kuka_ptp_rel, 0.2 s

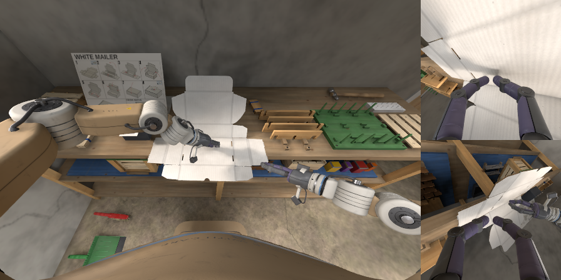R joints 24 76 -75 130 11 -13 0, 348 -211 56, 62 63 -47, -31 75 59, 6, tips 0 -11 146, 0 11 146. L joints 79 16 -98 92 -41 -22 50, 455 -15 32, 34 -50 -80, 32 86 -40, 6, tips 0 12 146, 0 -11 147. Torso joints 471. Base. Head 0 52. Camera 98 -2 533, 61 0 -79, 0 -100 0

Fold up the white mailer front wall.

R: PTP_REL {A1 -8.66, A2 -4.20, A3 -3.69, A4 -1.36, A5 11.73, A6 -0.75, A7 -13.06}
R: GRIP(6.0)
L: PTP_REL {A1 1.74, A2 -1.45, A3 -0.96, A4 -5.81, A5 -1.26, A6 9.55, A7 -8.23}
L: GRIP(5.6)
